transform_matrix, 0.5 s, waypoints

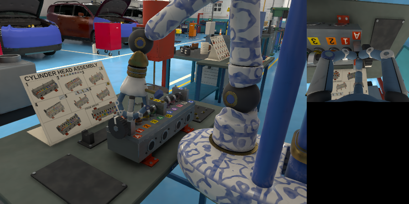R 352 195 180, 10 10 -99, 46 88 13, 9, tips 0 -12 132, 12 4 132, -9 9 133. Base. Camera -86 712 507, 52 -77 -37, -82 -57 2
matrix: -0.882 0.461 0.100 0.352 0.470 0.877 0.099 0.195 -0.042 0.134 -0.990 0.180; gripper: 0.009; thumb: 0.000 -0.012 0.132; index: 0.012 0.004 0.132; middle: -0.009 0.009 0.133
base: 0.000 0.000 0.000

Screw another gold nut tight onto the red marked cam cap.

matrix: -0.528 0.844 0.100 0.352 0.849 0.518 0.104 0.195 0.036 0.140 -0.990 0.179; gripper: 0.000; thumb: 0.000 0.001 0.123; index: -0.009 -0.002 0.116; middle: 0.005 -0.007 0.117
